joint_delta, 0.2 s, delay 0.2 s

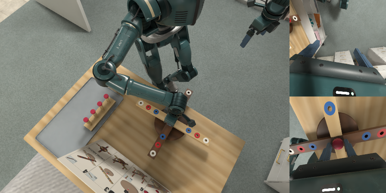R joints 85 63 -94 102 -94 82 14, 452 -326 90, 1 0 -100, 42 -91 1, 41. L joints 110 36 -84 106 -69 102 -107, 398 123 312, 0 0 -100, 0 100 0, 110. Torso joints 380. Base. Camera 606 -571 965, -34 21 -91, 56 83 -2

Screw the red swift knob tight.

R511502487500505492001500 L501500500499501501500500 B500500500
